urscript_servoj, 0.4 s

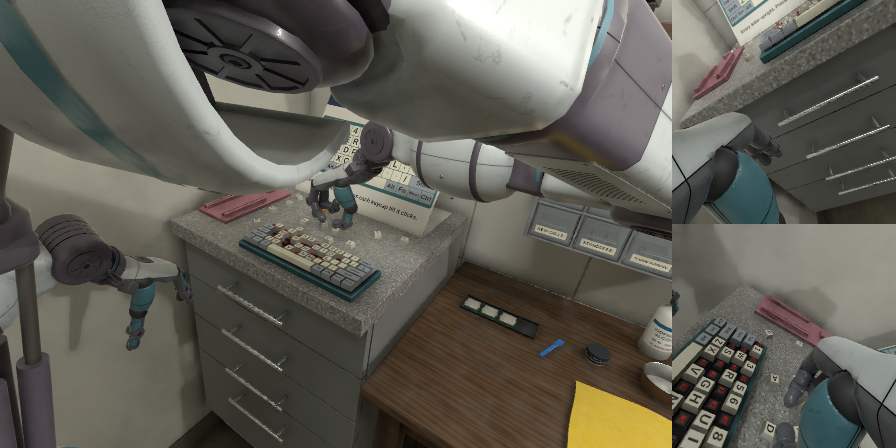R joints 70 46 -83 108 71 -47 -7, 583 -41 915, 0 0 -100, 38 92 0, 9, tips 24 37 133, 26 79 136, 9 54 92. L joints -30 19 -9 137 -5 -60 22, 292 200 783, 2 2 -100, -100 1 -2, 119, tips 22 14 152, 30 -130 154, 6 -130 154. Torso joints 560. Base. Camera -162 -305 1332, 84 28 -47, 35 -93 7
servoj([1.2150, 0.7965, -1.4414, 1.8860, 1.2344, -0.8121, -0.1214]) # right
rq_move(235) # right
set_thumb([0.024, 0.037, 0.133]) # right
set_index([0.026, 0.079, 0.136]) # right
set_middle([0.009, 0.054, 0.092]) # right
servoj([-0.5246, 0.3306, -0.1505, 2.3948, -0.0922, -1.0455, 0.3777]) # left
rq_move(0) # left
set_thumb([0.022, 0.014, 0.152]) # left
set_index([0.030, -0.130, 0.154]) # left
set_middle([0.006, -0.130, 0.154]) # left
set_torso([0.560])
set_base([0.000, 0.000, 0.0000])

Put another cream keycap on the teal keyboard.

servoj([1.1841, 0.7818, -1.4750, 1.8421, 1.2053, -0.7559, -0.1405]) # right
rq_move(249) # right
set_thumb([0.024, 0.041, 0.133]) # right
set_index([0.027, 0.074, 0.136]) # right
servoj([-0.5249, 0.3304, -0.1499, 2.3977, -0.0932, -1.0448, 0.3778]) # left
set_thumb([0.021, 0.014, 0.152]) # left
set_base([0.000, 0.000, 0.0001])
